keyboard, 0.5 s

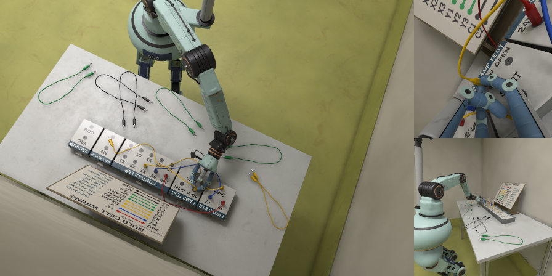R 114 1454 243, -47 32 -82, 11 95 31, 17, tips 0 27 99, 6 -1 143, -15 3 146. Base. Camera 1531, 11 95 30, 99 -11 0

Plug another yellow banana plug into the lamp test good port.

> a2 f7 w1 k1 e2 l4 x15
